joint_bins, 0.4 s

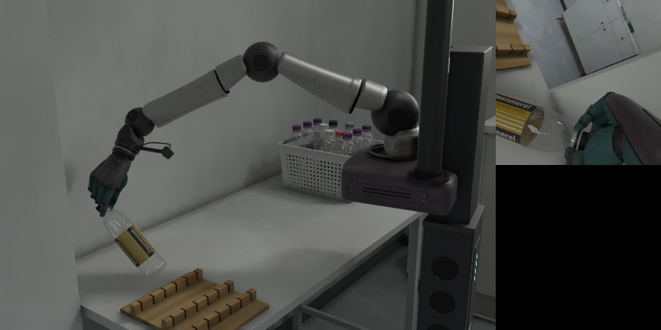R joints -22 69 5 47 -139 -48 68, 676 384 929, 32 8 -94, -25 97 0, 11, tips 15 28 124, 15 66 126, 7 43 70, -10 41 63, -21 40 57. Torso joints 736. Base. Camera -303 1418 1453, 46 -84 -29, -88 -48 -2

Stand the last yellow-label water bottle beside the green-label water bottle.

124 125 114 90 125 59 181 21 128 128 128 128 127 127 127 128 129 128 128 129 128 128 128 128 128 128 128
